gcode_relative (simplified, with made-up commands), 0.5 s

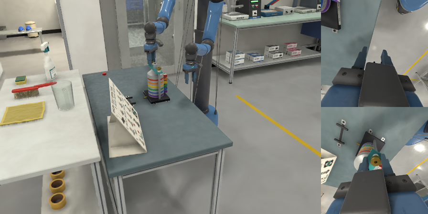R 646 70 237, 0 0 -100, -98 -19 0, 38. L 540 319 121, 0 0 -100, -91 40 1, 44. Base. Camera 1893 1248 822, -66 -58 -48, -65 76 -2

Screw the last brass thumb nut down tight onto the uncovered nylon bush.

T1 G91 G1 X0.2 Y0.5 Z0.1 A0.0 B0.0 C59.7 S37.9
